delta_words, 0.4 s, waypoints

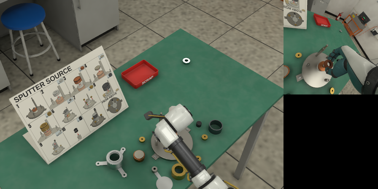R 112 1057 788, 0 100 0, 11 0 99, 28, tips 16 25 124, 24 67 125, 6 68 125, -9 41 57, -21 41 52. Base. Camera 1166, -1 74 67, 100 1 0

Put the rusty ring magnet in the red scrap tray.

R left 52 up 68 away 10 ccw 12 close 15t501516496i499491497m500493497r499501499l500501499 B500500500
